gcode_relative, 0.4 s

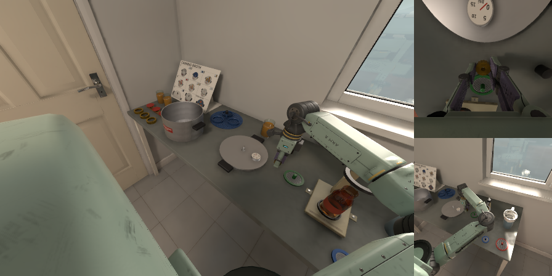R 739 126 57, 0 1 -100, 99 10 0, 28. Base. Camera 217 59 548, 55 53 -65, 69 -72 0

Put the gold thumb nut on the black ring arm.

G91 G1 X2.2 Y-11.1 Z78.1 A0.0 B0.1 C16.0 S12.8
